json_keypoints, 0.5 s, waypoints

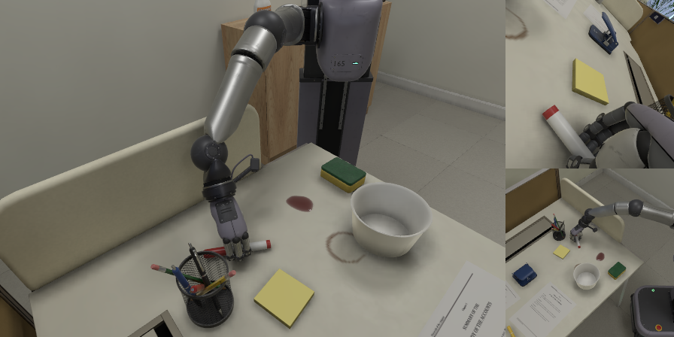R 658 -244 762, -3 7 -100, 92 39 0, 13, tips 13 24 104, 18 51 105, 3 50 105, -11 48 102. Camera 1034 -151 1262, -78 -13 -61, -12 99 -5
{"arm": {"points": [660.8, -252.0, 881.7, 642.2, -250.5, 762.0, 673.0, -237.6, 762.0], "thumb": [13.2, 24.3, 104.4], "index": [17.7, 51.1, 104.9], "middle": [3.3, 49.6, 104.6], "ring": [-10.8, 47.9, 102.2]}}

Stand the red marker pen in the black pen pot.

{"arm": {"points": [662.7, -251.5, 914.5, 650.1, -247.7, 794.8, 668.4, -239.9, 794.8], "thumb": [14.2, 42.3, 98.4], "index": [16.8, 41.7, 102.2], "middle": [3.5, 45.9, 103.4], "ring": [-10.0, 46.1, 101.9]}}
